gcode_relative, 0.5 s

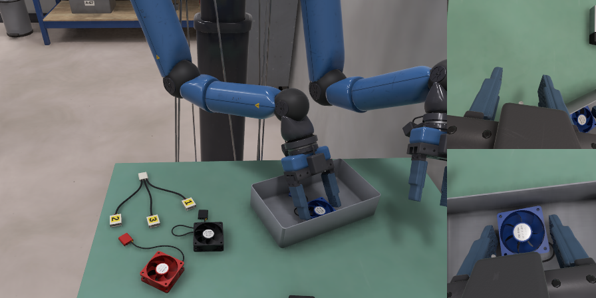R 484 218 30, 54 29 -79, 48 -87 0, 71. L 550 397 127, 62 -16 -77, -8 -99 14, 50. Camera 1093 20 631, -80 -1 -60, -2 100 1

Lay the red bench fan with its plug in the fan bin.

T1 G91 G1 X6.8 Y-16.9 Z57.3 A0.0 B0.0 C1.7 S77.7
